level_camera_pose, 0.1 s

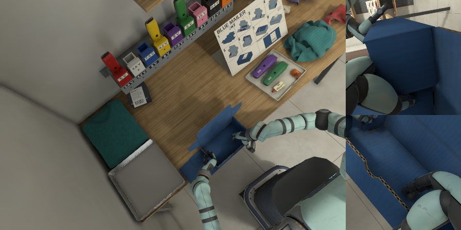R 110 1240 274, 5 94 -33, -78 25 58, 78, tips 13 -7 104, 18 84 105, 4 83 105. L -66 1227 224, -33 60 73, -86 13 -50, 0, tips 13 -34 104, 18 -44 105, 4 -45 105. Base. Camera 1268, -18 92 34, 98 19 0
R528810319505594467422525558078t500500500i500500500m500500500 L484807306467560573414513450000t500500500i500500500m500500500 B500500500

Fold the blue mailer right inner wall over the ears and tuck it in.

R528812319507593464423528557077t499504501m498505501 L483807306467560573414513450000t500501500i500498500m498498500
